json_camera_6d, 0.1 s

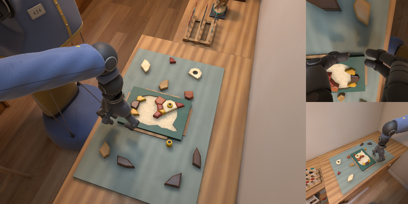R -132 85 944, -1 55 83, -90 -37 23, 41, tips 0 -32 159, 15 31 160, -15 31 160. Base. Camera 893, 0 -56 -83
{"arm": {"position": [-0.132, 0.085, 0.944], "rotation": [-0.433, 0.750, -0.499, -0.901, -0.365, 0.234], "gripper": 0.041, "thumb": [0.000, -0.032, 0.159], "index": [0.015, 0.031, 0.160], "middle": [-0.015, 0.031, 0.160]}, "base": [0.000, 0.000, 0.000]}

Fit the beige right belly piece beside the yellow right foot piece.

{"arm": {"position": [-0.150, 0.112, 0.927], "rotation": [-0.073, 0.827, -0.558, -0.997, -0.065, 0.034], "gripper": 0.041, "thumb": [0.000, -0.032, 0.159], "index": [0.015, 0.031, 0.160], "middle": [-0.015, 0.031, 0.160]}, "base": [0.000, 0.000, 0.000]}
